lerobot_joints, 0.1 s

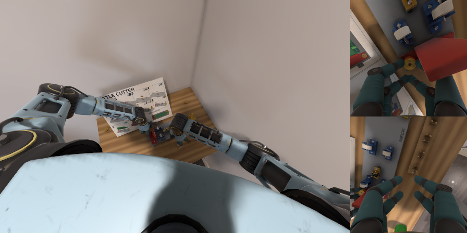R joints 31 9 -79 91 32 -89 -159, 307 41 131, 0 0 -100, -57 -82 0, 22, tips 19 -19 131, 19 19 131, -19 19 131, -19 -19 131. L joints 57 48 -117 90 -122 42 -109, 348 263 36, 0 -1 -100, -99 -15 0, 19, tips 19 20 130, 19 -15 131, -19 -5 130, -19 5 130. Torso joints 944. Base. Camera 114 16 803, 44 10 -90, 22 -98 0
{"right_j1.pos": 31.4, "right_j2.pos": 9.1, "right_j3.pos": -79.0, "right_j4.pos": 91.0, "right_j5.pos": 32.3, "right_j6.pos": -88.8, "right_j7.pos": -158.9, "right_grip.pos": 20, "right_thumb_x.pos": 18.6, "right_thumb_y.pos": -19.4, "right_thumb_z.pos": 131.4, "right_index_x.pos": 18.6, "right_index_y.pos": 19.2, "right_index_z.pos": 130.8, "right_middle_x.pos": -18.6, "right_middle_y.pos": 19.4, "right_middle_z.pos": 131.4, "right_ring_x.pos": -18.6, "right_ring_y.pos": -19.3, "right_ring_z.pos": 130.6, "left_j1.pos": 57.4, "left_j2.pos": 47.9, "left_j3.pos": -117.1, "left_j4.pos": 89.8, "left_j5.pos": -122.4, "left_j6.pos": 41.9, "left_j7.pos": -108.8, "left_grip.pos": 17, "left_thumb_x.pos": 19.2, "left_thumb_y.pos": 19.9, "left_thumb_z.pos": 129.9, "left_index_x.pos": 18.6, "left_index_y.pos": -14.9, "left_index_z.pos": 130.6, "left_middle_x.pos": -18.6, "left_middle_y.pos": -5.0, "left_middle_z.pos": 129.8, "left_ring_x.pos": -18.6, "left_ring_y.pos": 4.6, "left_ring_z.pos": 129.9, "t1.pos": 944.1, "forward.pos": 0.0, "left.pos": 0.0, "turn_left.pos": 0.0}

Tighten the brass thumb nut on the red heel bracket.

{"right_j1.pos": 31.4, "right_j2.pos": 9.0, "right_j3.pos": -79.0, "right_j4.pos": 91.0, "right_j5.pos": 32.3, "right_j6.pos": -88.8, "right_j7.pos": -158.9, "right_grip.pos": 20, "right_thumb_x.pos": 18.6, "right_thumb_y.pos": -19.4, "right_thumb_z.pos": 131.5, "right_index_x.pos": 18.6, "right_index_y.pos": 19.1, "right_index_z.pos": 130.8, "right_middle_x.pos": -18.6, "right_middle_y.pos": 19.3, "right_middle_z.pos": 131.4, "right_ring_x.pos": -18.6, "right_ring_y.pos": -19.4, "right_ring_z.pos": 130.5, "left_j1.pos": 61.0, "left_j2.pos": 45.8, "left_j3.pos": -121.4, "left_j4.pos": 88.1, "left_j5.pos": -119.1, "left_j6.pos": 40.2, "left_j7.pos": -132.0, "left_grip.pos": 4, "left_thumb_x.pos": 18.9, "left_thumb_y.pos": -2.2, "left_thumb_z.pos": 120.2, "left_index_x.pos": 18.6, "left_index_y.pos": 19.0, "left_index_z.pos": 110.6, "left_middle_x.pos": -18.6, "left_middle_y.pos": 25.2, "left_middle_z.pos": 107.3, "left_ring_x.pos": -18.6, "left_ring_y.pos": -25.1, "left_ring_z.pos": 107.4, "t1.pos": 944.2, "forward.pos": 0.0, "left.pos": 0.0, "turn_left.pos": 0.0}
